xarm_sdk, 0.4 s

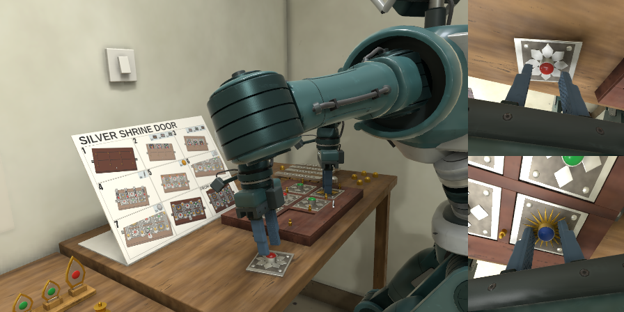R 298 -108 40, 0 0 -100, 50 -87 0, 33. L 253 294 42, -18 -2 -98, 7 -100 1, 37. Base. Camera -88 834 359, 60 -77 -21, -80 -60 -5
right.set_servo_cartesian([297.9, -108.3, 40.4, -179.9, -0.1, 29.8])
right.set_gripper_position(253)
left.set_servo_cartesian([253.0, 294.2, 42.0, 179.7, 10.4, 3.7])
left.set_gripper_position(290)
base.move(0.0, 0.0, 0.0)

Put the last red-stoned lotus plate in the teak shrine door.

right.set_servo_cartesian([301.0, -114.6, 64.3, -179.9, -0.1, 29.5])
right.set_gripper_position(284)
left.set_servo_cartesian([253.2, 294.2, 21.9, 179.7, 10.4, 4.2])
left.set_gripper_position(4)
base.move(-0.2, 0.1, 0.0)
